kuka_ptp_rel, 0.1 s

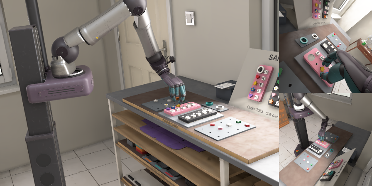R joints 13 62 42 103 82 -66 -39, 539 56 77, 0 0 -100, 59 -81 0, 22, tips 15 29 125, 24 65 126, 6 67 126, -10 40 66, -21 39 60. Torso joints 832. Base. Camera 145 -1604 639, 12 95 -29, 98 -16 -10

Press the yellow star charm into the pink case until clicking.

GRIP(21.7)
